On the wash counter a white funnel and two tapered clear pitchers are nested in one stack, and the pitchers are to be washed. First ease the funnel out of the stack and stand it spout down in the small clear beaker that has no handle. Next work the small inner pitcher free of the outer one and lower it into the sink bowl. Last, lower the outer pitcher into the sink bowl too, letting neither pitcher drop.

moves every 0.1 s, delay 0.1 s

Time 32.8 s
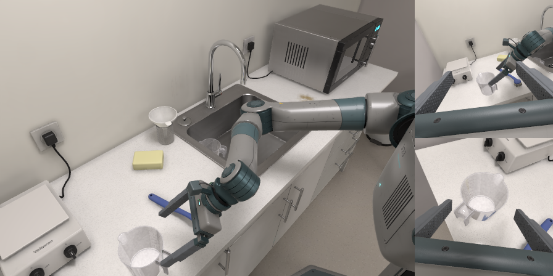C541 R468666343430571488483500598128e538634432 L506605278444522580583506556128e574667205

hold
R495505499
R489512499
R480521497
R474527496
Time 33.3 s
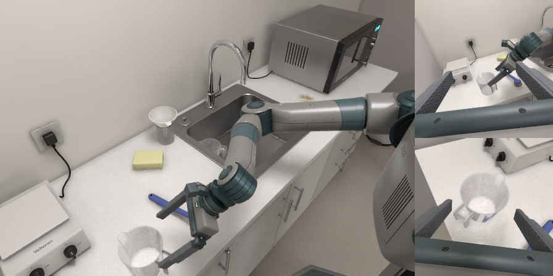C541 R466668343430571488483500598128e538635431 L506605278444522580583506556128e574667205

R470531494
R469532495
R472529495
R475526496
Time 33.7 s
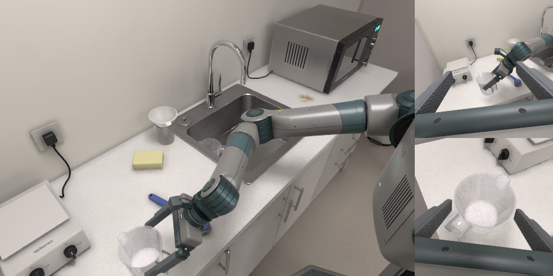C541 R456678341430571488483500598128e538639427 L506605278444522580583506556128e574667205

R479521497
R483517498
R490511498
R495506500500501500500
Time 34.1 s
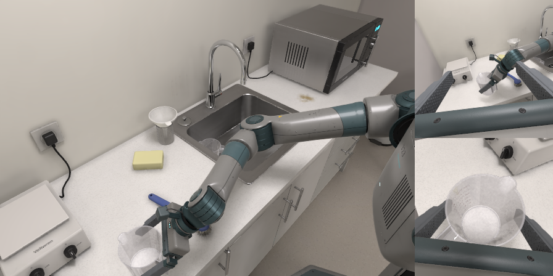C541 R449685339430571488483500598128e538642422 L506605278444522580583506556128e574667205

R499501500
hold
hold
R502498501500500500476
hold
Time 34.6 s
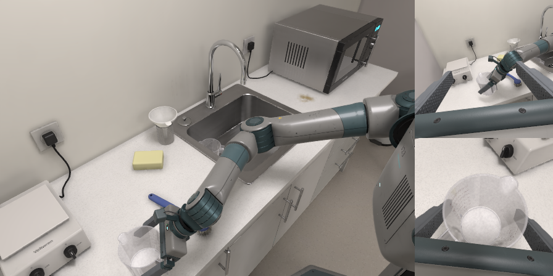C541 R448686339430571488483500599128e538643421 L506605278444522580583506556128e574667205

hold
R501499500
hold
hold
R501499500500500501496
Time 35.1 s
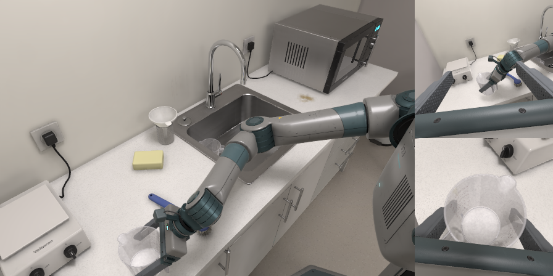C541 R448686339431571488483500599107e538642421 L506605278444522580583506556128e574667205

R501497501
R501493501
R501485501500500500500
R502475501
R502466500
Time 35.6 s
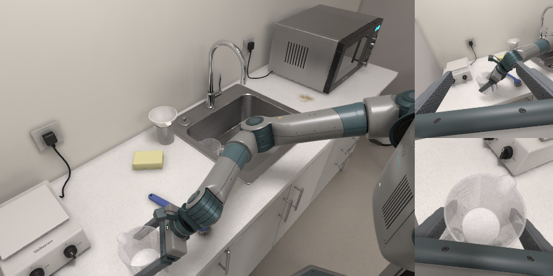C541 R448685339430571488483500599106e538642421 L506605278444522580583506556128e574667205

R502460500
R501460500
R502467501
R501477501
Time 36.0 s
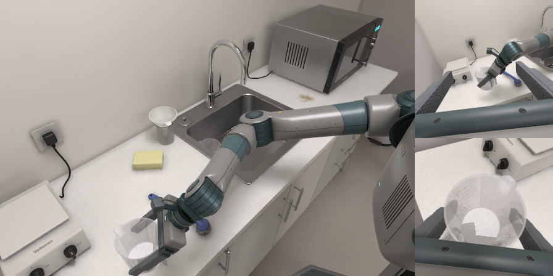C541 R448674339430571488483500599106e536636421 L506605278444522580583506556128e574667205

hold
hold
hold
hold
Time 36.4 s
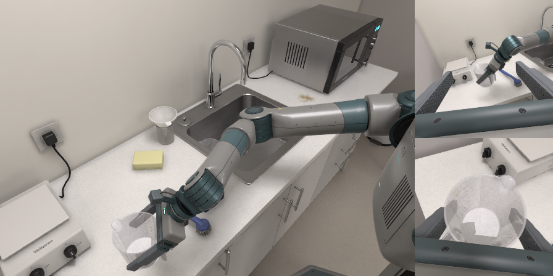C541 R448669339430571488483500599106e536633421 L506605278444522580583506556128e574667205

R507498509500502500500e500498505
R512498518500505500500e502498513
R521498534500509500500
R529498548500513500500
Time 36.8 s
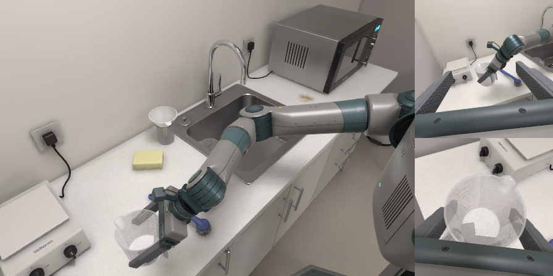C541 R450668342430571490486500599106e536632423 L506605278444522580583506556128e574667205

R535497558500515500500
R539497563500517500500
R540496566501518500500
R541497567501518499500e513495540
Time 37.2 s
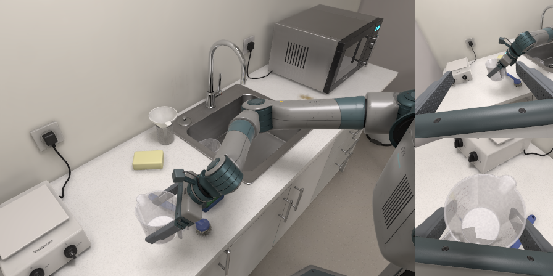C541 R461668359429570501502500600106e539634435 L506605278444522580583506556128e574667205

R541497567501518499500e513484543
R542497568500519499500e513469545
R542496568500519499500e514458546
R542496568500519499500e515451543
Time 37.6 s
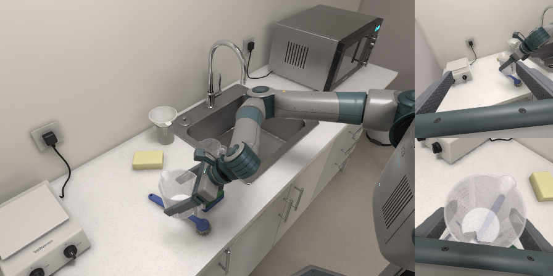C541 R473667380431570515521500598106e544631449 L506605278444522580583506556128e574667205

R543497568500519499500e517451540
R543497568500519499500e520456539
R543497568500519499500e522457537 Le501500500
R543496568500518499500e525457535
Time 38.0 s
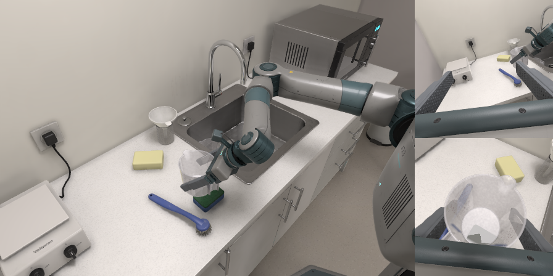C541 R486666401435571528540500592106e549617463 L506605278444521580583506556128e574667205

R544496568500518499500e527462533
R544496568501519499500e529465534
R544497567500519499500e531470532
R544497567500519499500e534476533
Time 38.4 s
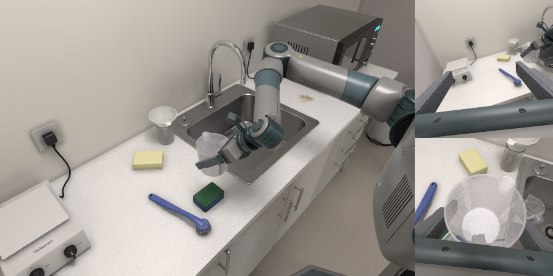C541 R499665422442571540557500582106e558605474 L506605278444522580583506556128e574667205

R544497567500519499500e536473531
R544497567500519499500e539478532
R544497566500519500500e542485533
R545497565500518500500e545487532
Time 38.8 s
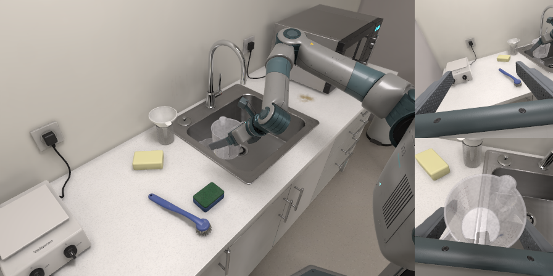C541 R512665443451571551572500569106e569596485 L506605278444522580583506556128e574667205

R545497565501518500500e546485530
R544497565501518499500e548488529
R544500565500519499500e550497528
R544505565500520499500e551505528
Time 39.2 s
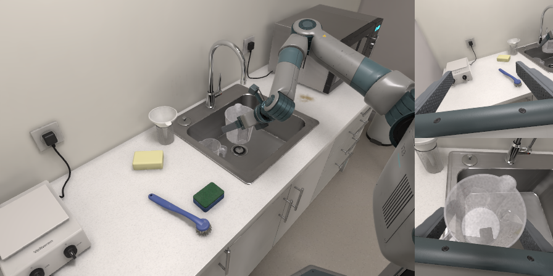C541 R525664463462571559584499554106e584592495 L506605278444522580583506556128e574667205

R543512564500520500500e550513526
R541519562501520500500e546517523
R539528559501520500500e540521519
R537535556501520500500e534523515
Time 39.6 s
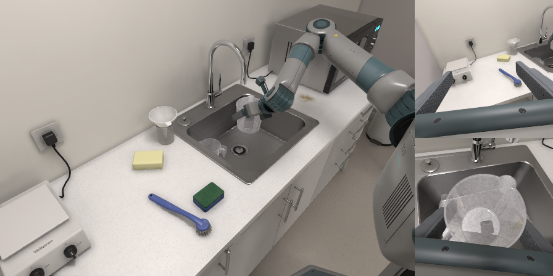C541 R538668483476571566594499535106e600595504 L507605278444522580583506556128e574667205

R533542552500520500500e527526511
R530549548500520500500
R526555543500519500500
R524558540500519500500
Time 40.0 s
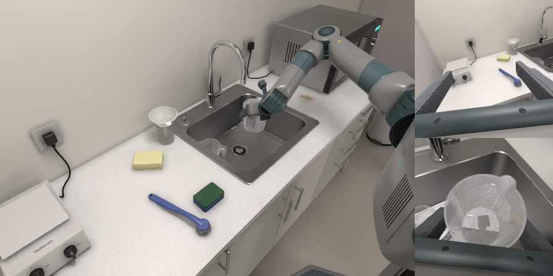C541 R548682499491571570599499513106e610602508 L507605278444522580583506556128e574667205

R522560537500518500500
R521561536500517500500
R521562534500516500500
R519562532500515500500e494527497
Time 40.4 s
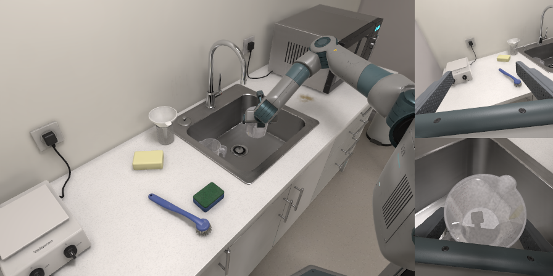C541 R555701512506571570600498493106e611612509 L506605278444522580583506556128e574667205

R516559526500511501500
R512553520
R508542513
R505531508
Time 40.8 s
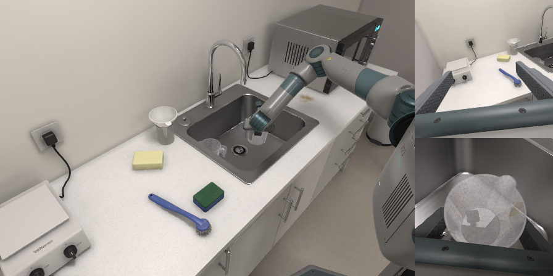C541 R559720520514571569598499481106e610621508 L506605279444522580583506556128e574667205

R503522504
R501517501
R501511500
hold
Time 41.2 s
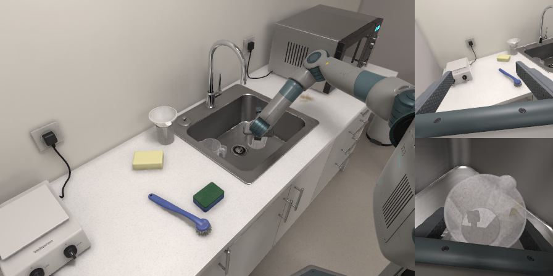C541 R560728521514571569598499481106e609626507 L507605278444522580583506556128e574667205

hold
R501500500
hold
hold
R501499500500500500522
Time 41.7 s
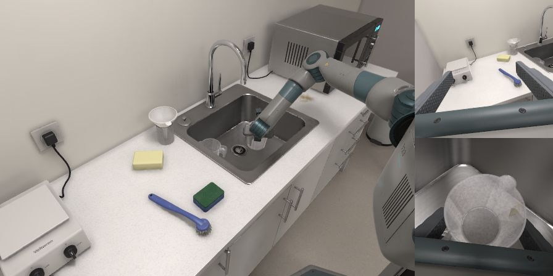C541 R560729521513571569598499482106e609627507 L507605278444522580583506556128e574667205

hold
hold
R501497500
R501491496
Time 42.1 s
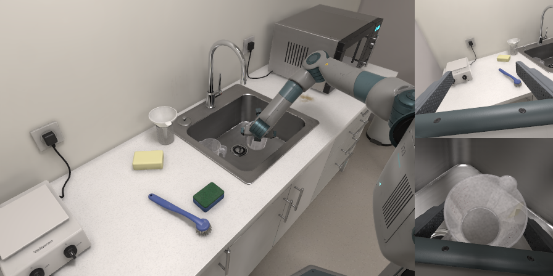C541 R560729521514571569598499482128e609627507 L506605278444522580583506556128e574667205

R500484492
R499474488e498487501
R498466485
R497457482
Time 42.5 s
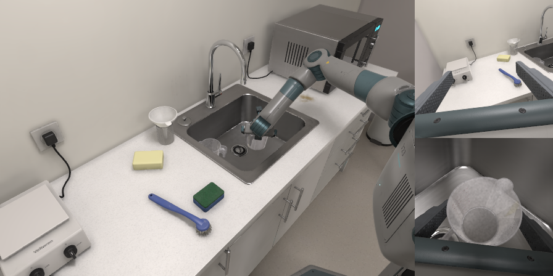C541 R560723519513571569598499482128e609625507 L507605279444522580583506556128e574667205

R497450480
R497443479
R497438479e501474502
R497436477e498471501
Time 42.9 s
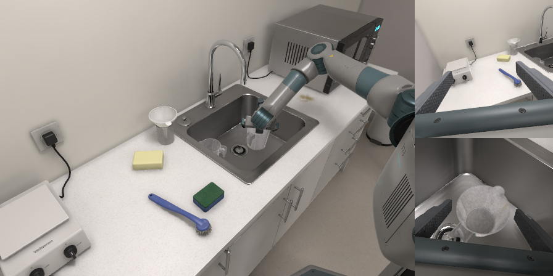C541 R559708513513571569598500482128e610618508 L506605278444522580583506556128e574667205

R496435476
R496435474
R495436473
R495437470e483466493
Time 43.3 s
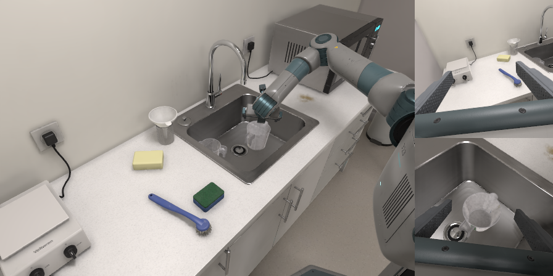C541 R557688505513572569598500482128e610610508 L506605278444522580583506556128e574667205

R495438469e478454489
R495442468e475444485
R496447468e475443482
R497458474e480453483
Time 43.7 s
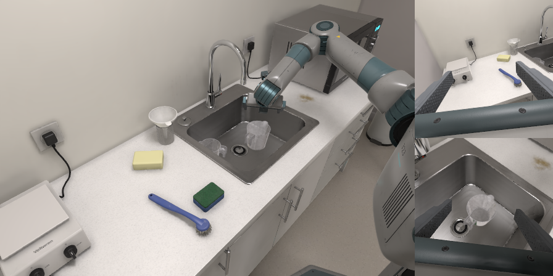C541 R555669495513571569598500482128e605597506 L506605278444522580583506556128e574667205

R498469480e484464485
R500482489e491476490
Re494487494
R501496499
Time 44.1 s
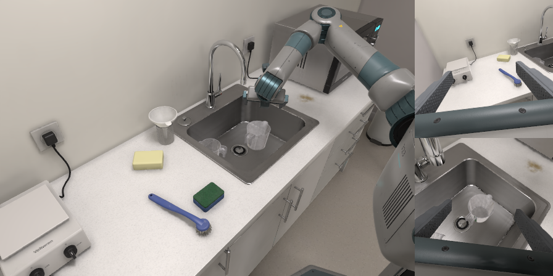C541 R554659489513571569598499482128e600584501 L506605278444522580583506556128e574667205

hold
hold
hold
hold
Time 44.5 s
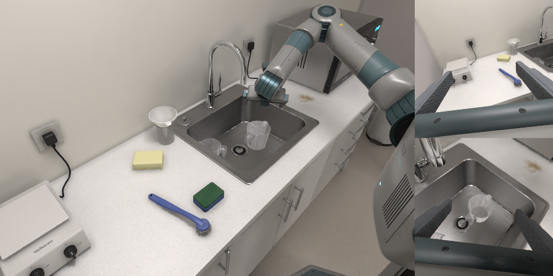C541 R554659489514571569598499481128e599582501 L506605278444522580583506556128e574667205

R501500500
hold
hold
R501500500
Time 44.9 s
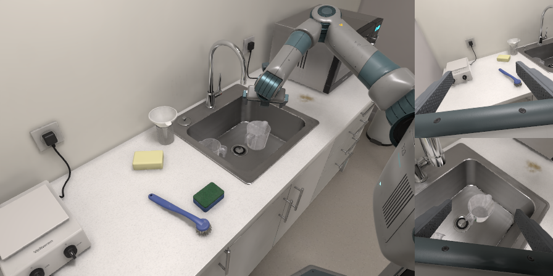C541 R554659489514571569598499482128e599582501 L506605278444522580583506556128e574667205

hold
hold
hold
hold
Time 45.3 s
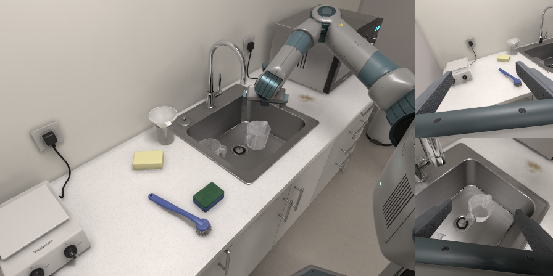C541 R554659489514571569598499482128e599583501 L506605278444522580583506556128e574667205

done
